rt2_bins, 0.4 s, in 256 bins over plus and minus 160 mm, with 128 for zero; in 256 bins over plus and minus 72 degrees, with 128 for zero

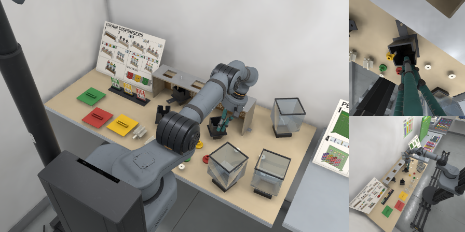R 650 -16 94, -18 21 -96, 92 -30 -24, 9. Base. Camera -346 -377 1164, 62 38 -69, 52 -86 -1

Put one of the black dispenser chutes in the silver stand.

0 115 130 164 128 128 113 255 128 128 128
